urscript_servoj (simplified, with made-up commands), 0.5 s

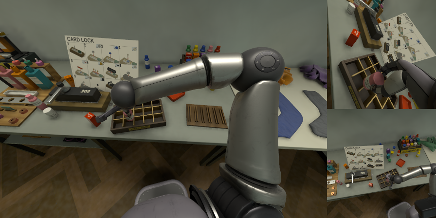R joints 128 24 71 117 -97 -64 81, 436 70 114, 0 -1 -100, 96 26 0, 28, tips 13 17 105, 20 59 106, 4 58 105, -8 35 47. Torso joints 626. Base. Head -13 52. Camera 124 -17 492, 61 -14 -78, -22 -98 0
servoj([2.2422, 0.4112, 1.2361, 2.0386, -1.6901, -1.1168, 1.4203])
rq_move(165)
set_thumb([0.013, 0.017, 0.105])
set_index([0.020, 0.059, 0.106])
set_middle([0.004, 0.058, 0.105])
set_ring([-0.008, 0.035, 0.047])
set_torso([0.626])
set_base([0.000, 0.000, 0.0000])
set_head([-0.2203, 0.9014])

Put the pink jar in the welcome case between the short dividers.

servoj([2.2153, 0.3692, 1.2222, 2.0420, -1.7374, -1.0824, 1.4618])
rq_move(212)
set_thumb([0.014, 0.036, 0.100])
set_index([0.018, 0.045, 0.102])
set_middle([0.005, 0.051, 0.102])
set_ring([-0.009, 0.036, 0.047])
